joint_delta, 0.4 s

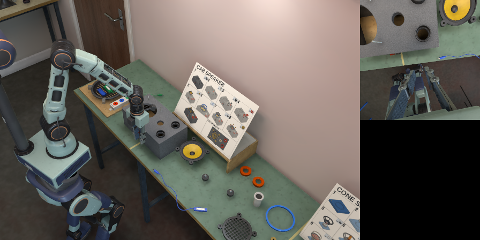R joints 22 13 -21 127 7 42 -40, 302 -236 165, -1 1 -100, -12 -99 -1, 30. Torso joints 367. Base. Camera -549 -1074 1532, 56 40 -72, 58 -81 1

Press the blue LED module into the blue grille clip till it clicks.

R611611473395570504455500 B500500500
